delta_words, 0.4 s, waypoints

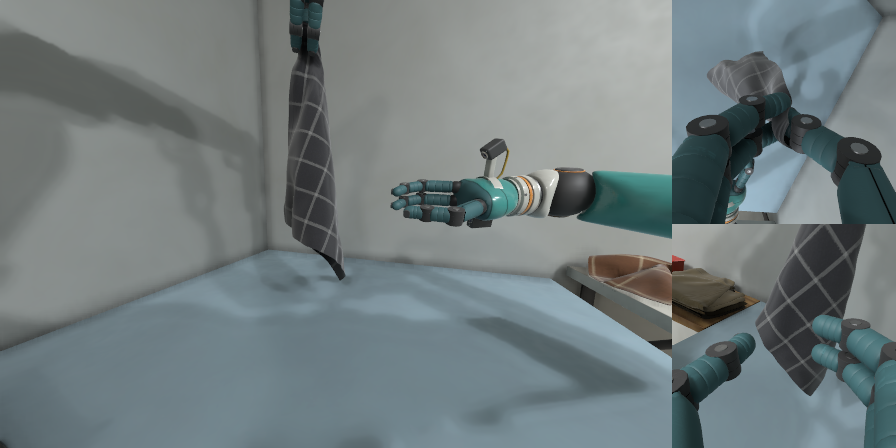R 106 18 334, -100 8 -3, -5 -29 96, 41, tips 0 -30 145, 12 28 146, -12 28 146. L -44 -213 348, -17 92 36, -9 -37 92, 0, tips 0 2 145, 12 -4 147, -12 -6 147. Base. Head -5 8. Camera 196, 0 14 99, 100 0 0

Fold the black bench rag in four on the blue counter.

R left 10 down 7 near 4 tipnear 15 cw 3 close 1t500500500i500500500m500500500 L right 0t500472481i500523487m500523486
